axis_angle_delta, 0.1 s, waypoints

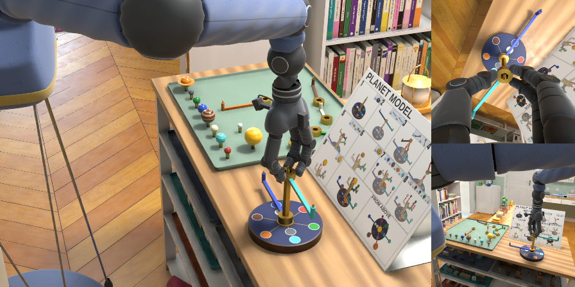R 654 -427 166, 4 -4 -100, 81 59 1, 21, tips 0 -21 175, 15 21 176, -15 23 177. Base. Camera 274 -1669 1047, 15 83 -53, 98 -18 -1

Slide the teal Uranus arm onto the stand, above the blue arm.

position: -0.1 0.0 -1.1; rotation: 0.88 -0.43 -0.21 0.8; gripper: 0.7; thumb: 0.0 2.2 -1.0; index: 0.0 -1.5 -0.5; middle: 0.0 -2.1 -0.8
base: 0.0 0.0 0.0
